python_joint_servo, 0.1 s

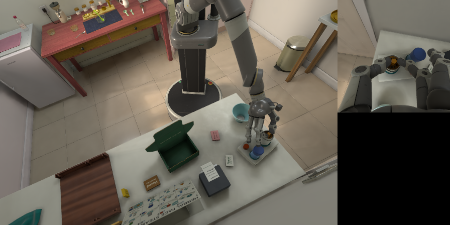R joints -31 47 9 99 36 -13 52, 664 460 143, 57 40 -71, 63 -77 7, 15, tips 0 -18 174, 30 94 176, 0 20 178, -30 94 176. Torso joints 775. Base. Camera 1082 171 951, -50 -23 -84, -19 97 -15
arm.servo_j([-0.547, 0.816, 0.152, 1.720, 0.632, -0.230, 0.913])
arm.gripper.move(0.015)
arm.move_thumb(0.000, -0.018, 0.174)
arm.move_index(0.030, 0.094, 0.176)
arm.move_middle(0.000, 0.020, 0.178)
arm.move_ring(-0.030, 0.094, 0.176)
torso.move(0.775)
base.move(0.000, 0.000, 0.000)

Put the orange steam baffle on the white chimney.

arm.servo_j([-0.566, 0.788, 0.130, 1.725, 0.644, -0.201, 0.900])
arm.gripper.move(0.021)
arm.move_thumb(0.000, -0.025, 0.176)
